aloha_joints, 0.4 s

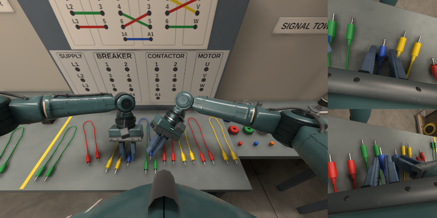R joints 67 24 -85 90 118 -71 -140, 350 42 56, -53 55 -64, -4 74 67, 12. L joints 78 35 -99 98 105 -89 -118, 344 132 19, -49 0 -87, 0 100 0, 26. Torso joints 359. Base. Head 0 44. Camera 111 0 491, 72 0 -69, 0 -100 0
[1.367, 0.604, -1.731, 1.715, 1.828, -1.553, -2.057, 0.23, 1.164, 0.417, -1.475, 1.562, 2.053, -1.237, -2.440, 0.11, 0.359, 0.000, 0.000, 0.000, 0.000, 0.767]

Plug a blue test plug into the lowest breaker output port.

[1.359, 0.602, -1.734, 1.709, 1.819, -1.547, -2.061, 0.23, 1.163, 0.417, -1.475, 1.562, 2.053, -1.237, -2.440, 0.00, 0.359, 0.000, 0.000, 0.000, 0.001, 0.767]
